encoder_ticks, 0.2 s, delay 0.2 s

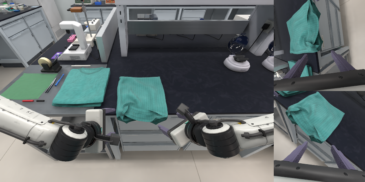R joints 94 48 -126 138 22 -66 79, 430 -147 908, 63 16 -76, 48 -85 22, 92. L joints 97 36 -128 137 23 -71 30, 425 110 911, 64 -16 -75, -76 -2 -64, 92. Torso joints 403. Base. Head 0 45. Camera 151 0 1374, 71 0 -70, 0 -100 0
3118,2596,616,3622,2294,1294,2950,92,3149,2463,595,3611,2314,1242,2392,92,403,0,0,2048,2049,2558

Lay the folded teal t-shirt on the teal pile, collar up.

2969,2616,624,3625,2032,1223,2846,92,3005,2476,596,3610,2077,1140,2399,89,403,0,0,2048,2049,2558
